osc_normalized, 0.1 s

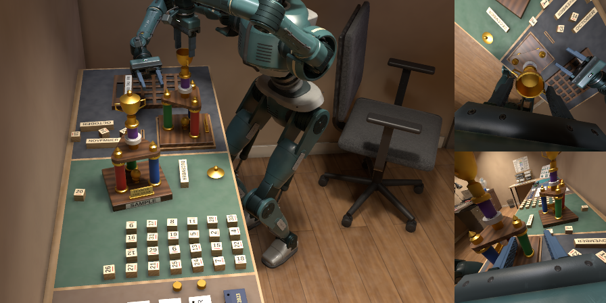R 436 -178 172, 31 91 -27, 95 -32 -1, 54. L 376 -63 346, 0 0 -100, 0 -100 0, 67. Base. Camera 1368 1315 1202, -52 -60 -60, -77 63 4

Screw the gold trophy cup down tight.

[0.000, 0.000, 0.000, 0.000, 0.000, 0.000, 0.01, 0.002, 0.003, -0.002, 0.003, 0.008, 0.321, -0.21, 0.000, 0.000, 0.000]
